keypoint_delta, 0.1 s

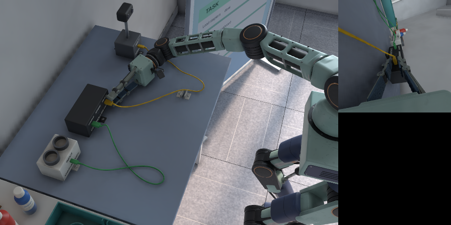R -190 1034 857, -63 11 -77, -7 -99 -8, 22. Base. Camera 1077, 0 79 61, 100 0 0

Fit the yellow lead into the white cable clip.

R503498503499502499499502499 B500500500
